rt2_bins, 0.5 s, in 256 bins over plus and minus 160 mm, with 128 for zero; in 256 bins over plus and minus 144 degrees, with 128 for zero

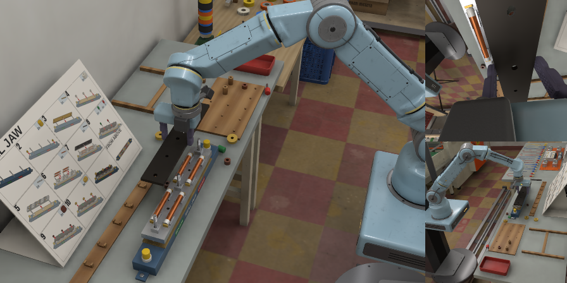R 627 172 140, 0 0 -100, 100 1 0, 56. Base. Camera 238 1088 1003, 25 -71 -66, -94 -33 0

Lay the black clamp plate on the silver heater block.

0 101 191 127 128 128 127 93 128 128 128
